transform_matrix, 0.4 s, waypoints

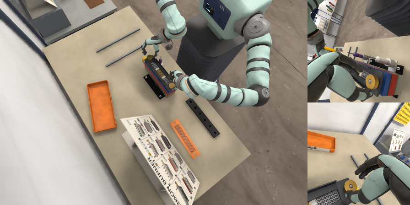R 516 17 175, 25 19 -95, 60 -80 0, 38, tips 13 14 104, 18 65 105, 3 65 105. L 505 212 176, 26 -11 -96, 39 92 0, 39, tips 12 -14 104, 18 -65 106, 4 -65 105. Base. Camera 782 453 940, -18 -26 -95, -85 52 2
right matrix: 0.761 0.600 0.245 0.516 0.571 -0.800 0.186 0.017 0.308 -0.001 -0.951 0.175; gripper: 0.038; thumb: 0.013 0.014 0.104; index: 0.018 0.065 0.105; middle: 0.003 0.065 0.105
left matrix: -0.883 0.393 0.257 0.505 0.376 0.920 -0.113 0.212 -0.281 -0.003 -0.960 0.176; gripper: 0.039; thumb: 0.012 -0.014 0.104; index: 0.018 -0.065 0.106; middle: 0.004 -0.065 0.105
base: 0.000 0.000 0.000

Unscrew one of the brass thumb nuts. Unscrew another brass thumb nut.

right matrix: 0.760 0.602 0.245 0.517 0.573 -0.798 0.186 0.018 0.307 -0.001 -0.952 0.153
left matrix: -0.883 0.393 0.256 0.505 0.376 0.920 -0.113 0.213 -0.280 -0.004 -0.960 0.152; thumb: 0.012 -0.013 0.104; index: 0.018 -0.065 0.105
base: 0.000 0.000 0.001
